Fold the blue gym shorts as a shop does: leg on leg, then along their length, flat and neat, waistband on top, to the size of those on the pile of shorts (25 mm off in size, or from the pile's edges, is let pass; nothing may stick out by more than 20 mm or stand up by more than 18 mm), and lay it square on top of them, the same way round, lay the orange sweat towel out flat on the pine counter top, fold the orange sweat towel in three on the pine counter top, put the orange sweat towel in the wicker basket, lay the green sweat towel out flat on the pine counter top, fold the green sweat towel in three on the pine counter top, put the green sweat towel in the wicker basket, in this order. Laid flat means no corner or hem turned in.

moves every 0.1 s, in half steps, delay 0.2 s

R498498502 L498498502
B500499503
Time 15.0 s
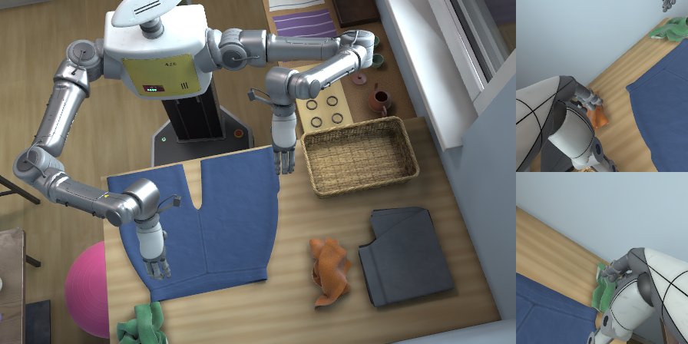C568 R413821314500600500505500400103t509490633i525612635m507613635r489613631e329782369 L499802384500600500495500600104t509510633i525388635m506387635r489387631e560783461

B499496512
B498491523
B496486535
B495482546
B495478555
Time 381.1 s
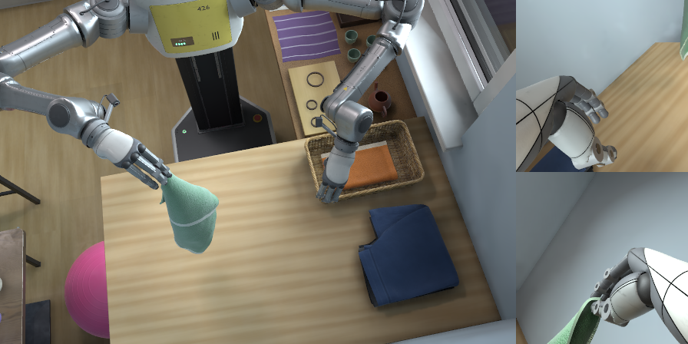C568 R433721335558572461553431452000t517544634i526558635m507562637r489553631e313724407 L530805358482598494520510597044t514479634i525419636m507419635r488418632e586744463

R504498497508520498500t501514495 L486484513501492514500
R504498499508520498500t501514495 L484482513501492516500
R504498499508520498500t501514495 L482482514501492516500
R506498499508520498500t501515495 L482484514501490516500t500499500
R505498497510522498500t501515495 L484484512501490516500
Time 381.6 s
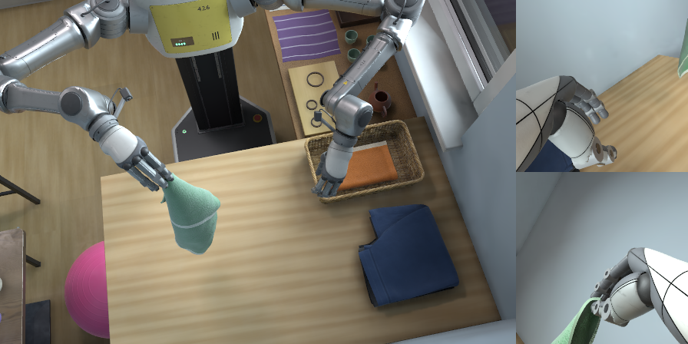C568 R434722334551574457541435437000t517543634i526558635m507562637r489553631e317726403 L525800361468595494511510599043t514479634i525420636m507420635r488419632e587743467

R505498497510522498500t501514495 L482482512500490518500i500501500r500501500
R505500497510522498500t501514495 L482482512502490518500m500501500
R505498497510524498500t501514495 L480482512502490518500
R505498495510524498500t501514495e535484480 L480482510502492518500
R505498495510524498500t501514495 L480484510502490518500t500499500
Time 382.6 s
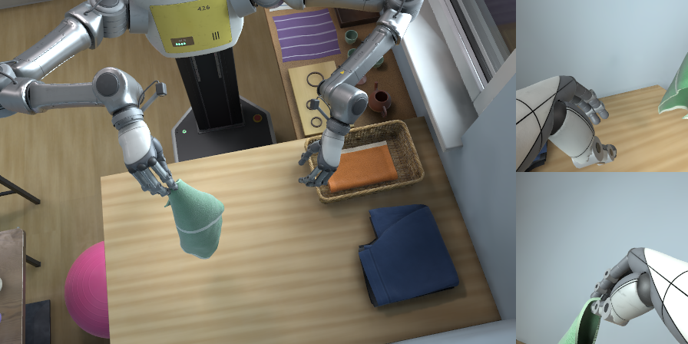C568 R437722330536581453509447415000t517544634i526558635m507562637r489553631e331720394 L515791365442580488490508599041t514478634i525421635m506421635r489420632e588745472

R505498495510526498500t501515495 L477484505500490520500
R505498495510526498500t501514495 L476482503498490521500
R505498495510524498500t501514495e545478489 L476484503496488519500t500499500
R505498495507524496500t501514494m499492496 L476486503495488517500
R503498495505526493500t501515495 L474486503493488518500
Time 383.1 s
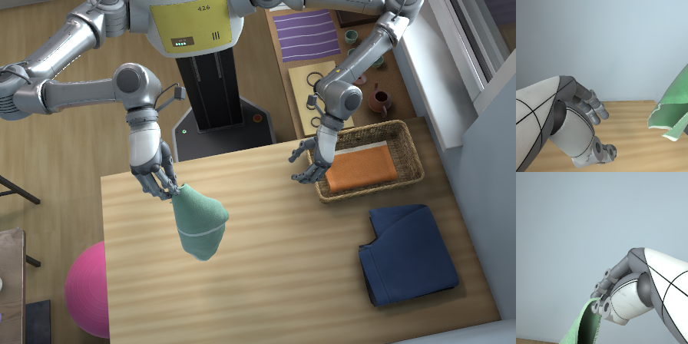C568 R439722328527585455487457411000t517544634i526558635m507562637r489553631e342717390 L509787365430569481478505598040t514478634i525422635m506422635r489421632e589751474

R503498495504526491500t501514495 L472484502491488516500
R503500495504526491500t501514495 L474486501491488516500i500501500m500501500r500501500
R503500495502524491500t501514495m500493497 L474486501492488518500e488562492
R505498495502524491500t501514495 L474486501493488518500
R503498495502524491500t501514495 L472486502493488516500
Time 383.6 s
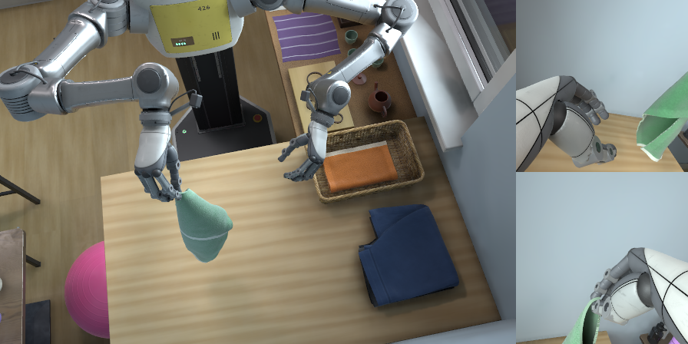C568 R441723326523585453462463415000t518545634i526558635m506558635r489553631e354713387 L502783365422554468465506594038t514477634i525422635m506422635r489421631e587768474

R503500495505524493500t501514495 L472486502493488516500t500499500
R503500495505524493500t501514495r500499500 L472488502493488516500
R503498495502524491500t501514495e538486498 L471488500493488516500
R503498495502522491500t501514495e534472505 L471488500491490516500
R503498495503522493500t501514495i497490497m500497499e533466510 L472488502491490514500t500499500i500501500m500501500r500501500
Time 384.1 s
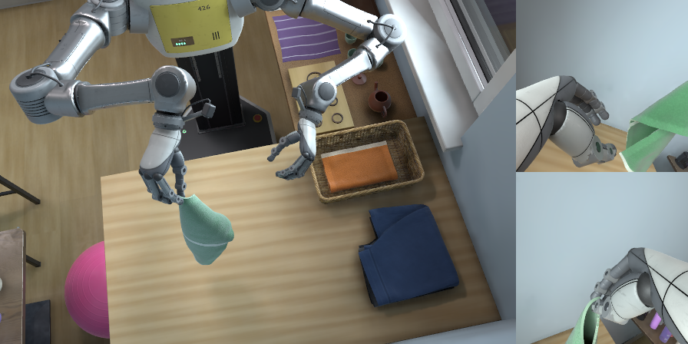C568 R442723323519585451441470425000t518545634i526558635m506556634r489552631e364712385 L495779364420540456454506589037t514476635i525423635m506422635r489422631e582785471

R504498497503522493500t501514494e535468509 L474488501493490514500
R502498498503520493500t501514494e533470510 L474490501495490513500
R501498496503520493500t501515494i498490496m500498499r500499500e531472510 L473490499495490513500
R503498495503520493500t501515494e533472511 L473490499495490513500
R503498495503518493500t501515494e533476510 L473490499494490511500
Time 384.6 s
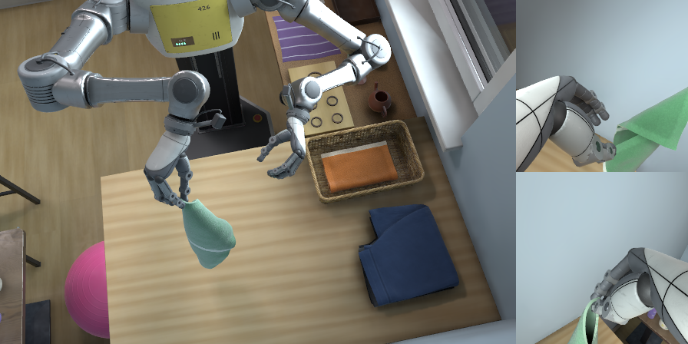C568 R444723322514586450426476437000t518545634i525557636m506554634r489552631e371703388 L489776363420527446445505584036t514476635i525423635m506423635r489423631e572802467

R502498498503518493500t501515494e530484508 L476492501494492511500t500499500r500501500
R502498498503516493500t501515494e530488506 L476492501494492511500
R502498498503516493500t501515494e530490506 L478492501494492511500
R502498498501516494500t501515495 L478492501494492511500
R500498498501514496500t501515494e527492504 L480492500496494509500i500501500m500501500
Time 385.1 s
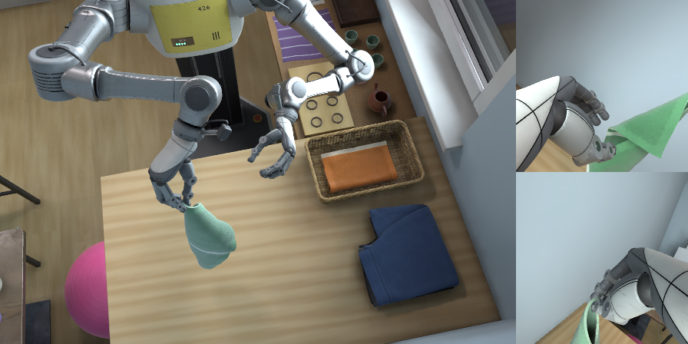C568 R445723320512586451416482448000t518545634i525557636m507554633r489551631e377698390 L484773362422516439439503579035t514475635i525423635m506423635r489423631e563812464

R500498498501512496500t501515494e526488507 L482492500496494509500
R500498500501512496500t501514494e526490507 L482492502495494507500
R498498502502508498500t501514494 L486496501497496505500
R498498502t501514495
Rt501514495
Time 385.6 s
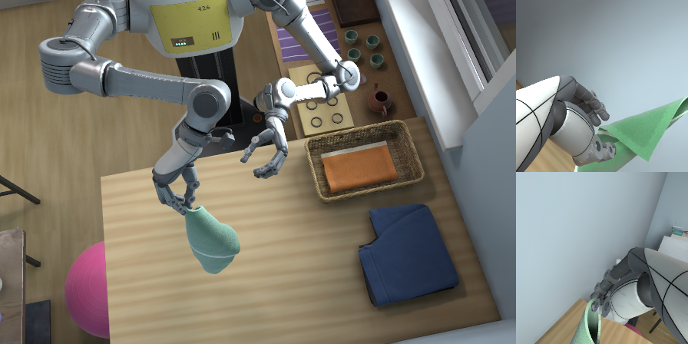C568 R446723319510586451410486459000t518546634i526558636m507553633r489551631e384695392 L480772362425508434434500575034t514475635i525424635m506424635r489424631e553820461

Rt501514495
Rt501514494
Rt501514494
R495498503t501514494
R494498501t501514495
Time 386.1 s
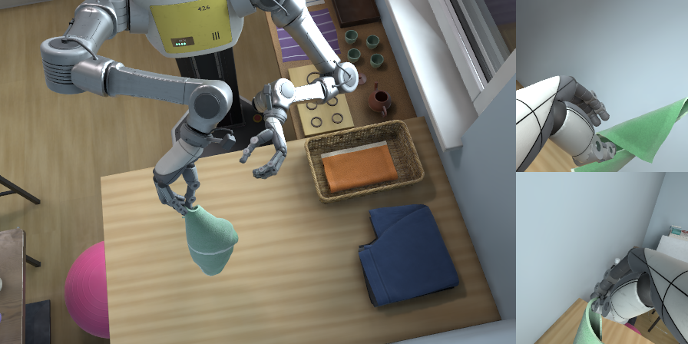C568 R446724319509587451410487459000t518546634i526558636m507553633r489551631e385695392 L479772362425507434434500575034t514475635i525424635m506424635r489424631e552821460

R494498501t501514495
Rt501514495
Rt501514494
Rt501514494
Rt501514494
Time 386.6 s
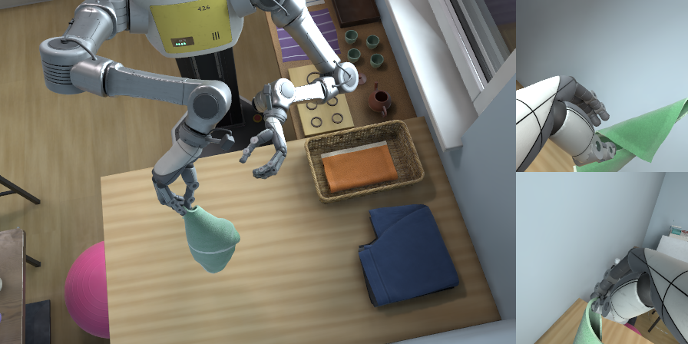C568 R445724319509587451410487459000t518546634i526558636m507553633r489551631e384695392 L479772362425507434434500575034t514475635i525424635m506424635r489424631e552821460

Rt501514495
Rt501514495
Rt501514495
Rt501514494
Rt501514494
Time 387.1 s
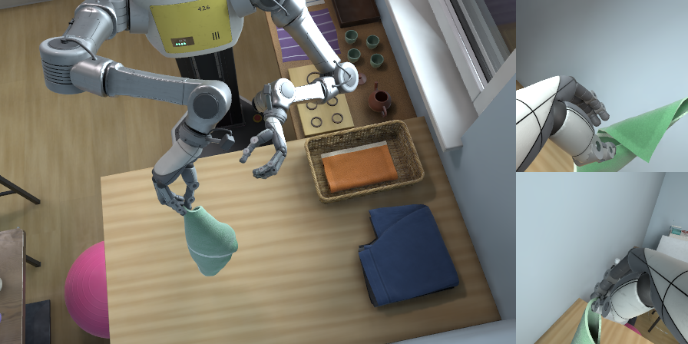C568 R445724319509587451410487459000t518546634i526558636m506553633r489551631e384695392 L479772362425507434434500575034t514475635i525424635m506424635r489424631e552821460

Rt501514494
Rt501514495
Rt501514495
Rt501514495
Rt501514494
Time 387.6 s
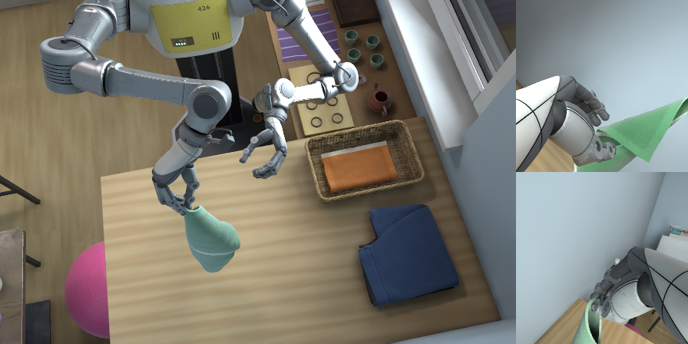C568 R445724319509587451410486459000t518546634i526558636m506553633r489551631e384695392 L479772362425507434434500575034t514475635i525424635m506424635r489424631e552821460

Rt501514494
Rt501514494
Rt501514495
Rt501514495
Rt501514495
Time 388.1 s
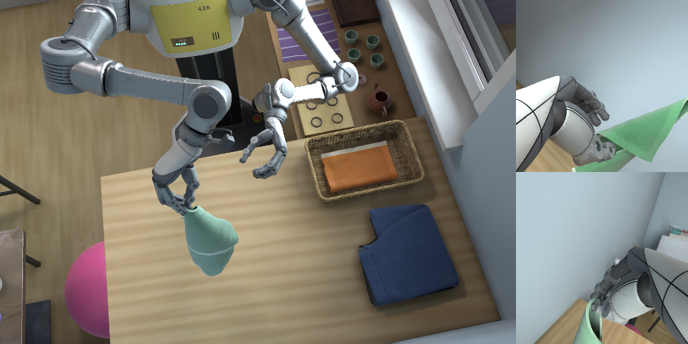C568 R445724319509587451410487459000t518545634i526558636m506553633r489551631e384695392 L479772362425507434434500575034t514475635i525424635m506424635r489424631e552821460

Rt501514494
Rt501514494
Rt501514494
Rt501514495
Rt501514495
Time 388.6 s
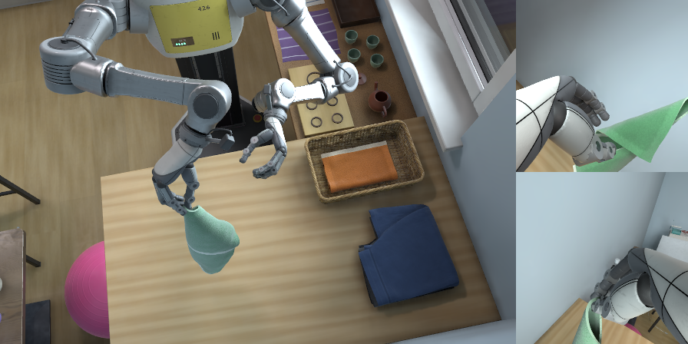C568 R445724319509587451410486459000t518545634i526558636m506553633r489551631e384695392 L479772362425507434434500575034t514475635i525424635m506424635r489424631e552821460

Rt501514495
Rt501514494
Rt501514494
Rt501514494
Rt501514495
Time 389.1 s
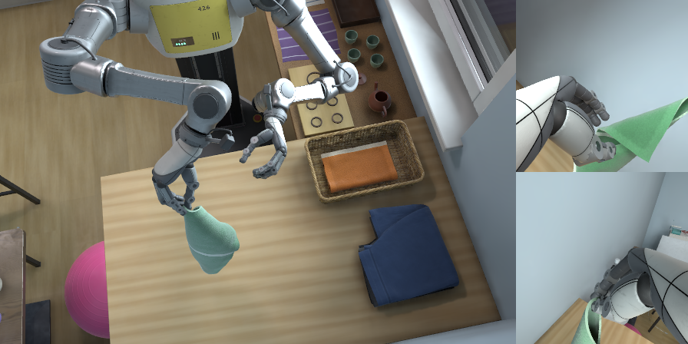C568 R445724319509587451410486459000t518546634i526558636m506553633r489551631e384695392 L479772362425507434434500575034t514475635i525424635m506424635r489424631e552821460

Rt501514495
Rt501514495
Rt501514494
Rt501514494
Rt501514494
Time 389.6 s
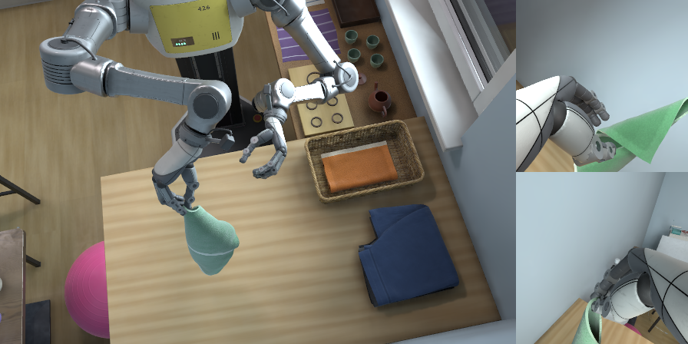C568 R445724319509587451410487459000t518546634i526558636m506553633r489551631e384695392 L479772362425507434434500575034t514475635i525424635m506424635r489424631e552821460

Rt501514495
Rt501514495
Rt501514495
Rt501514494
Rt501514494
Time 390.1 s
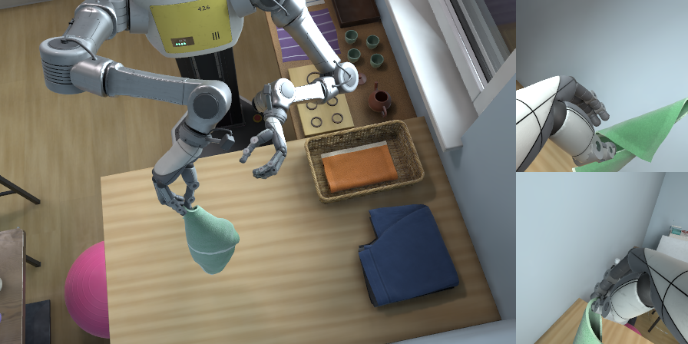C568 R445724319509587451410487459000t518546634i526558636m506553633r489551631e384695392 L479772362425507434434500575034t514475635i525424635m506424635r489424631e552821460

Rt501514494
Rt501514495
Rt501514495
Rt501514495
Rt501514494
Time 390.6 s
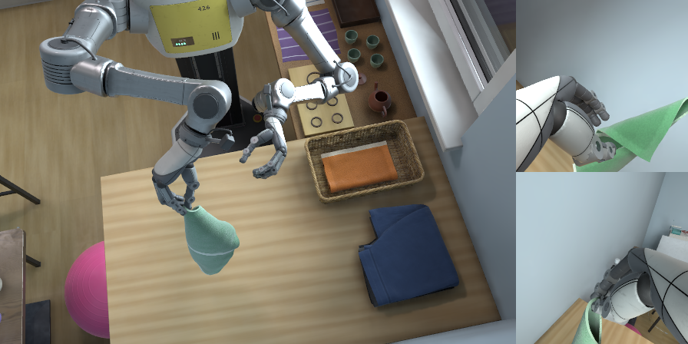C568 R445724319509587451410487459000t518545634i526558636m506553633r489551631e384695392 L479772362425507434434500575034t514475635i525424635m506424635r489424631e552821460

Rt501514494
Rt501514494
Rt501514495
Rt501514495
Rt501514495
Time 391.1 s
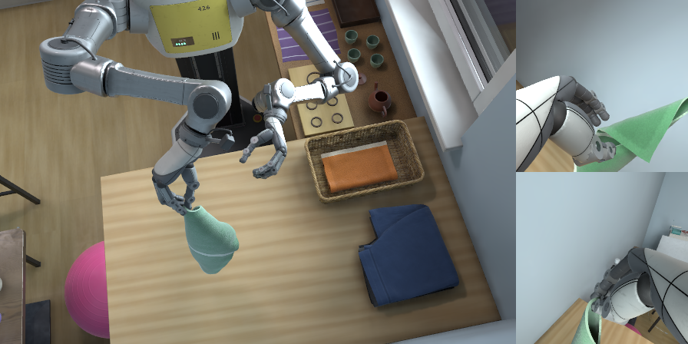C568 R445724319509587451410486459000t518545634i526558636m506553633r489551631e384695392 L479772362425507434434500575034t514475635i525424635m506424635r489424631e552821460

Rt501514494
Rt501514494
Rt501514494
Rt501514495
Rt501514495
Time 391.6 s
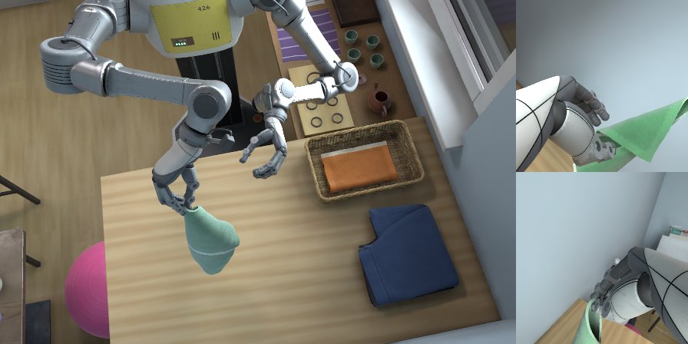C568 R445724319509587451410486459000t518545634i526558636m506553633r489551631e384695392 L479772362425507434434500575034t514475635i525424635m506424635r489424631e552821460

Rt501514495
Rt501514494
Rt501514494
Rt501514494
Rt501514495
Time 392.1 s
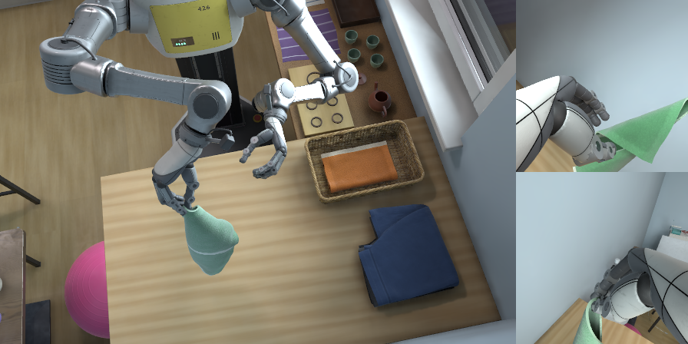C568 R445724319509587451410486459000t518546634i526558636m506553633r489551631e384695392 L479772362425507434434500575034t514475635i525424635m506424635r489424631e552821460

Rt501514495
Rt501514495
Rt501514494
Rt501514494
Rt501514494
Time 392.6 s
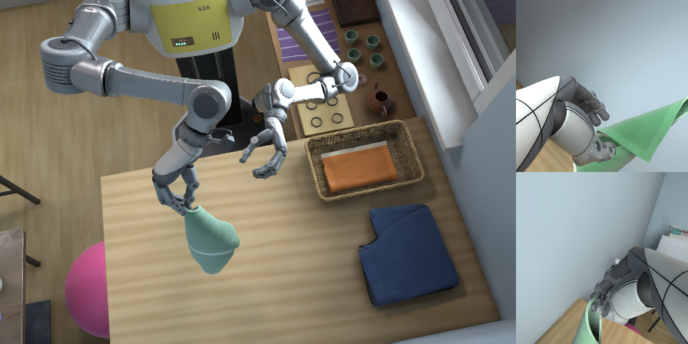C568 R445724319509587451410487459000t518546634i526558636m506553633r489551631e384695392 L479772362425507434434500575034t514475635i525424635m506424635r489424631e552821460

Rt501514495
Rt501514495
Rt501514495
Rt501514494
Rt501514494
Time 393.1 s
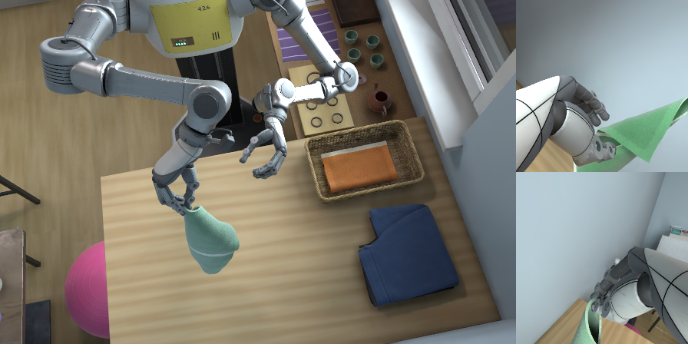C568 R445724319509587451410487459000t518546634i526558636m506553633r489551631e384695392 L479772362425507434434500575034t514475635i525424635m506424635r489424631e552821460

Rt501514494
Rt501514495
Rt501514495
Rt501514495
Rt501514494
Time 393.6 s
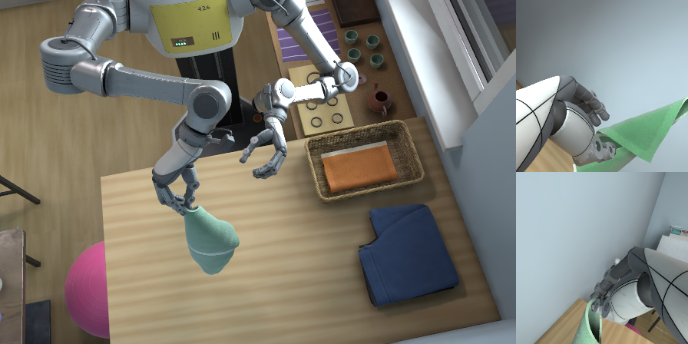C568 R445724319509587451410487459000t518545634i526558636m506553633r489551631e384695392 L479772362425507434434500575034t514475635i525424635m506424635r489424631e552821460

Rt501514494
Rt501514494
R496498503500498498500t501514495 L498498502
R495498507500494498500t501514495e493492504 L500500502500502500500
R494500509500490500500t501514495e486486509 L500502502500504500500
R494500509500486500500t501514494e479486508 L502502502500504500500
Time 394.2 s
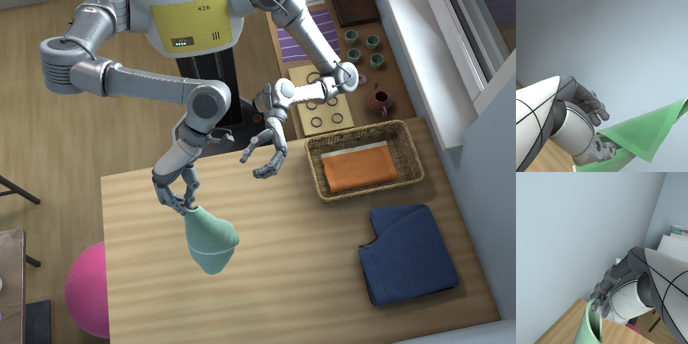C568 R446724319510586451410487458000t518545634i526558636m506553633r489551631e384695392 L480772362425507434434500575034t514475635i525424635m506424635r489424631e552821460

R494500509500482500500t501514494e473490506 L502502500500504500500
R492502512500480500500t501514494e468496503 L502502500500504500500
R490504512500480500500t501514495e465502501 L502504500500506500500
R492504512500480500500t501514495 L502504500498506500500
R493502514500476500500t501514495 L504504499498506502500
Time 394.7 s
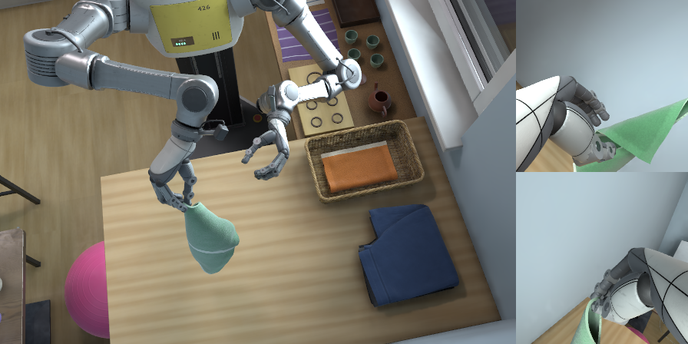C568 R445725321517586453417486445000t518545634i526557636m506553633r489551631e377691394 L481773361422507437437500578034t514475635i525424635m506424635r489424631e554820462

R493504514500474498500t501514494 L504504499500506502500
R491504514500474498500t501514494 L502504500500506500500
R491504516500472500500t501514495e454520495 L502504500500506500500
R491504516500470500500t501514495 L504504499500506500500
R493504516502470500500t501514495 L504506497500506500500
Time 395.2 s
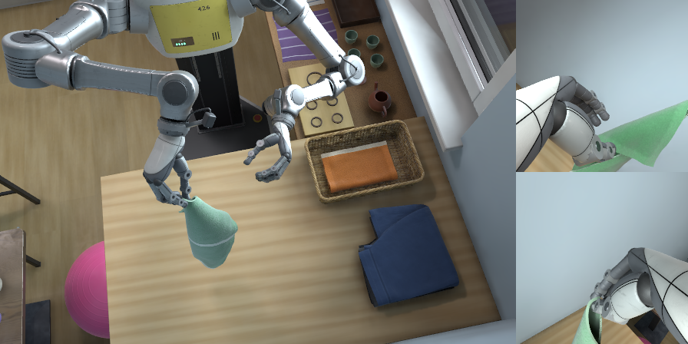C568 R444726324528586458434486427000t518546634i526557636m506553633r489551631e362694395 L482774361418506442442500582034t514475635i525424635m506424635r489424631e558818465

R491504516502470500500t501514495 L502506498498508500500
R491504516500468500500t501513495 L502506500498508500500
R491506516500466498500t501513495 L502506500500508502500
R491506516500466498500t501513495 L502506498500508502500
R491504516500464500500t501513495 L502506498500508500500
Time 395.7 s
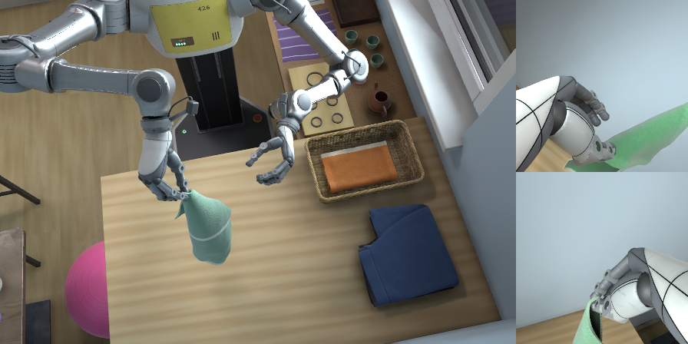C568 R443728329539587468458486410000t518547634i526558636m507554633r489551631e349698396 L483776360415505448448500586034t514475635i525424635m506424635r489424631e561816468

R492506518500464500500t501513495e455518509 L502506498498508500500
R493506518500462498500t501513495e457516511 L502506498498508500500
R493508518500462500500t501513495 L502508500500508500500
R492506518500462500500t501513495 L502506500500508500500
R492506518502462500500t501513495 L502506498500508500500
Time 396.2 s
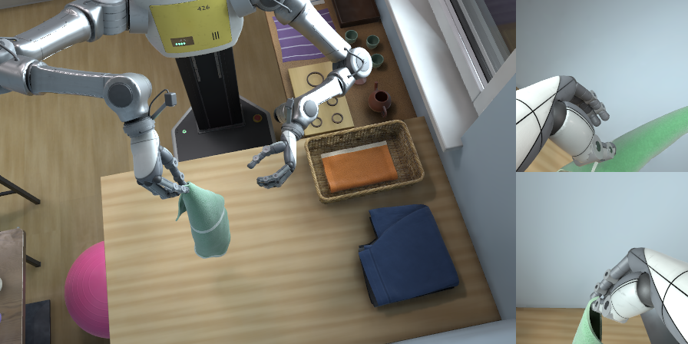C568 R442730332546587481486486402000t518547634i526558636m507554633r489551631e339702398 L483778359411504454454500589034t514475635i525424635m506424635r489424631e563814469

R493506518502460498500t501513495 L501508496498508500500
R493508518500460498500t501513495 L500508498498508502500
R493506518500460500500t501513495 L502508498500508502500
R493506518500462500500t501513495 L502506498500510500500
R495506517500462500500t501513495 L502506498500510500500
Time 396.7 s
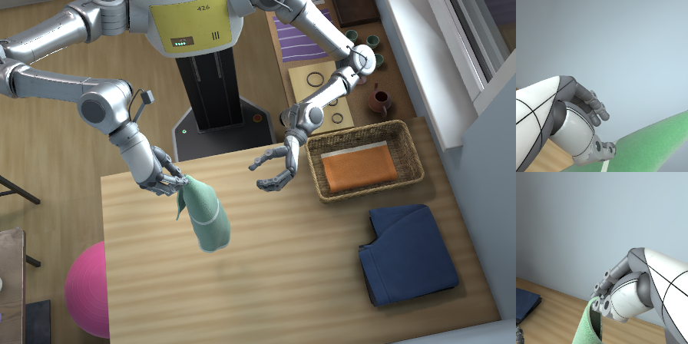C568 R440733338550587501526486404000t518547634i526558636m507554633r489551631e329707402 L484781358408503462462500592034t514475635i525424635m506424635r489424631e566811469

R495508517500460500500t501513495 L502508498500508500500
R496506519500460500500t501512495 L500508498498508500500
R494506520500460500500t501512495i497489496 L500508498498508500500
R496506519500460500500t501512495 L498508498500508500500
R496508519500460500500t501512495e512524481 L498506498500510500500
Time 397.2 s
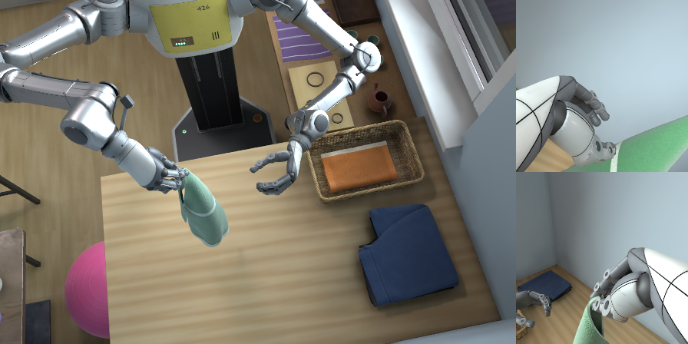C568 R439735342547587517555486418000t518548633i526558636m507554633r489551631e326711401 L484783357405502469469501595034t514475635i525424635m506424635r489424631e568807468

R496508519500460500500t501513495 L497506496500510500500
R498506519500460500500t501513495 L495506497500508500500
R497508517500462502500t501513495 L493508497500508502500
R497506517500462502500t501513495 L493506497500508500500
R496506519500462500500t501512495 L491506498500508500500
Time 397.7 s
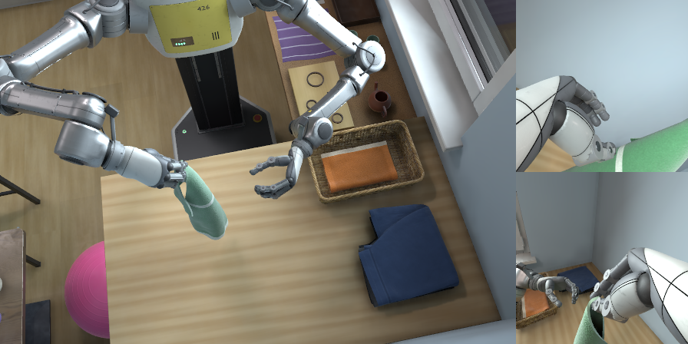C568 R438737347538587532581486443000t518547633i526558636m507553633r489551631e329718397 L483785356403502477477500597034t514475635i525424635m506424635r489424631e571803466

R496506519500464500500t501512495 L491508496500508500500
R498506519500466500500t501512495 L489508496500508500500
R497506517500466500500t501512495e536512478 L489506498500508500500
R497506517500466500500t501512495 L489506498500508500500
R500504518500466502500t501512495 L489506498500508500500
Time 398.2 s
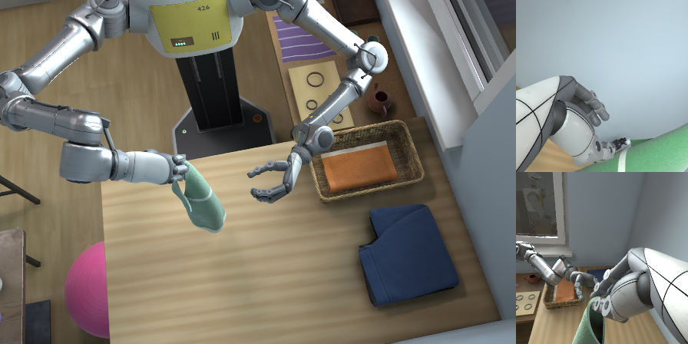C568 R437739352525587543595486472000t518548633i526558636m506553633r489551631e335724391 L480788355401501484484500599034t514475635i525424635m506424635r489424631e572799462

R500504518500468502500t501512495 L489506496500506500500
R499504516500470500500t501512495 L487506497500506500500
R497504515500472500500t501512495 L487504499500508500500
R497506515500472500500t501512495 L487504497500506500500
R497506515500474502500t501512495 L487506497500506500500
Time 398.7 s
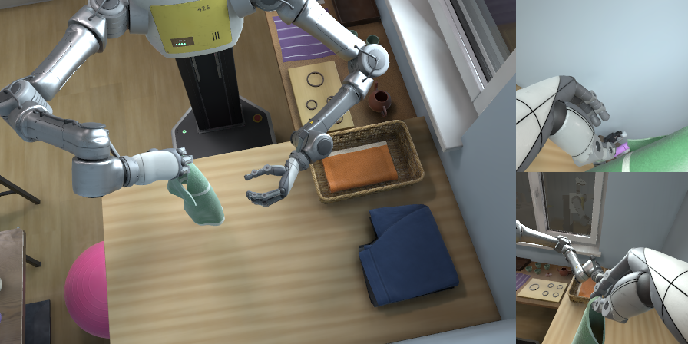C568 R436741356511587548599486503000t518548633i526558636m506553633r489551631e345727385 L477790353400501492492500600034t514475635i525424635m506424635r489424631e572796457

R499504515500476502500t501512495 L487506499500506500500
R499502515500476500500t501512495 L489504498500506500500
R499502515500478500500t501512495 L487504499500506500500
R497502513500480500500t501512495 L487502499500506500500
R497502513500482500500t501512495e527498492 L490504500500504500500
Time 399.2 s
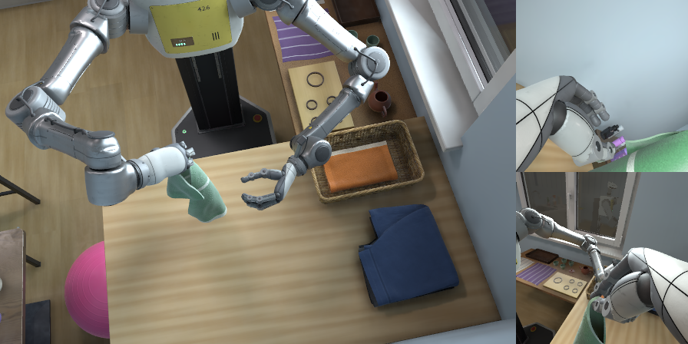C568 R436743359500587549596486524000t518548633i526558636m506553633r489551631e352729383 L475792352400500497497500600034t514475635i525424635m506424635r489424631e571794454

R498502511500484500500t501512495 L490502500500504500500
R498500511500486500500t501512495 L490504500500504500500
R498502509500488500500t501512495 L492502500
Rt501512495 L496500501500502498500
Rt501512495
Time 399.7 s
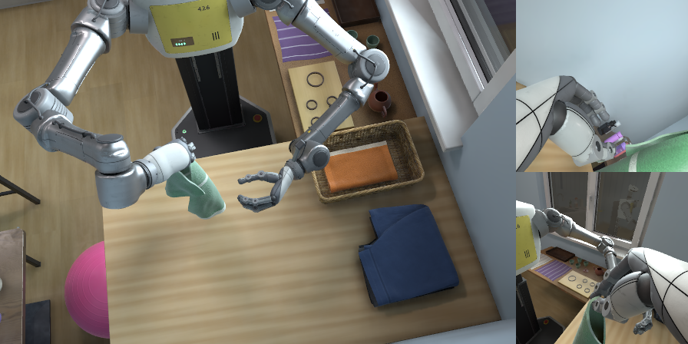C568 R435744361493587549592486538000t518548633i526558636m506553633r489551631e356729382 L472793352400500501501500600034t514475635i525424635m506424635r489424631e570792451

Rt501512495
Rt501512495 L496498503
Rt501512495
Rt501512495
Rt501512495
